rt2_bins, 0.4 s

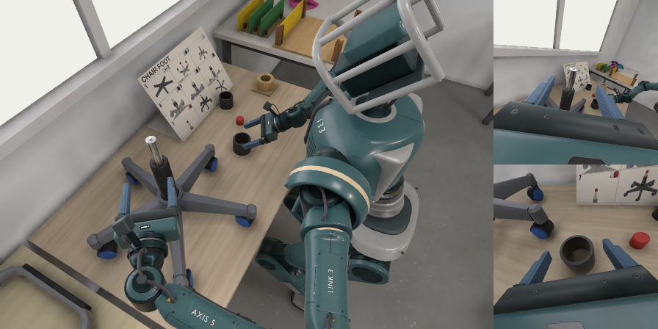R 416 -124 76, 78 37 -51, 43 -90 0, 98. L 381 384 419, 62 -79 -3, -79 -62 0, 78. Base. Camera 39 607 955, 28 -54 -79, -89 -46 0

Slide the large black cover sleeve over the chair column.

0 141 134 109 128 128 128 29 128 128 128 128 128 128 75 128 128 128
